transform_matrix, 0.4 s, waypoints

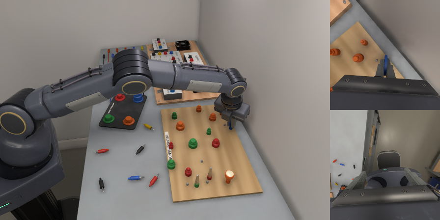R 304 54 324, 0 0 -100, 0 -100 0, 110. L 214 835 38, -12 25 -96, 90 44 0, 6. Base. Camera 711 338 671, -70 32 -64, 44 90 -3
right matrix: 1.000 0.000 -0.002 0.304 0.000 -1.000 -0.002 0.054 -0.002 0.002 -1.000 0.324; gripper: 0.110
left matrix: -0.418 0.900 -0.121 0.214 0.865 0.435 0.252 0.835 0.279 0.001 -0.960 0.038; gripper: 0.006
base: 0.000 0.000 0.000

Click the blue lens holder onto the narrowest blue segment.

right matrix: 1.000 0.000 -0.001 0.304 0.000 -1.000 -0.001 0.054 -0.001 0.001 -1.000 0.324
left matrix: -0.418 0.900 -0.122 0.208 0.865 0.435 0.251 0.830 0.279 0.000 -0.960 0.048; gripper: 0.000
